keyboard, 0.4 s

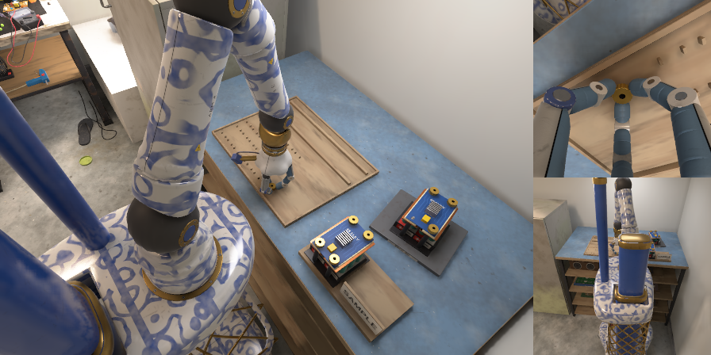R 27 725 534, 0 100 0, 45 0 89, 17, tips 0 -16 146, 14 9 146, -14 8 146. Base. Camera 1597, 1 79 61, 100 -2 0

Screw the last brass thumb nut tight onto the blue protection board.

> r21 x15
